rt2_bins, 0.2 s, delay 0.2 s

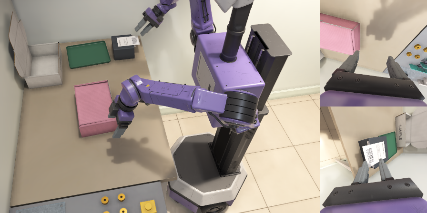R 334 -466 121, 72 12 -69, 69 0 72, 32. L 529 162 169, 38 -5 -92, -7 99 -9, 80. Base. Camera 526 818 1047, -16 -62 -77, -98 20 4

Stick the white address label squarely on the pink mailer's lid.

0 133 129 110 128 128 128 156 128 128 128 128 128 128 37 128 128 128
